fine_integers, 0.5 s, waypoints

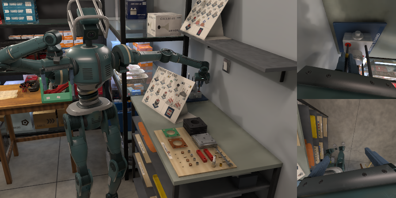R 359 -299 418, 0 0 -100, 0 -100 0, 110. L 154 836 120, -42 28 -86, -55 -83 0, 11. Base. Camera 1524 -628 842, -75 53 -40, 58 82 1
35940,-29896,41753,-31403,5,15,11000,15355,83647,12011,-27724,8369,7465,1067,0,0,0

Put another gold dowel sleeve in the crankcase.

35955,-29832,41763,-31413,5,19,11000,15410,83732,8830,-27693,8319,7516,853,7,0,-1
